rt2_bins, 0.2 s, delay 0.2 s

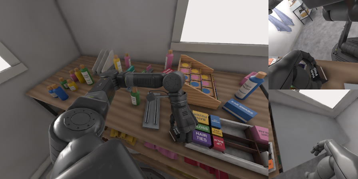R 514 -341 283, 0 1 -100, 94 -34 0, 56, tips 15 11 124, 24 82 125, 6 82 125, -10 40 66, -21 39 59. L 325 120 55, 0 0 -100, 37 93 0, 45, tips 15 -16 124, 24 -76 125, 6 -76 126, -10 -40 66, -22 -39 59. Base. Head 52 40. Camera 108 66 497, 39 60 -70, 78 -62 -10

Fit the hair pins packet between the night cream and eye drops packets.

0 128 128 128 128 128 128 106 128 128 128 128 128 128 128 128 128 128 128 128 128 128 128 128 128 139 128 128 130 179 128 128 128 128 130 128 128 130 128 128 128 126 128 128 127 128 128 128 128 128
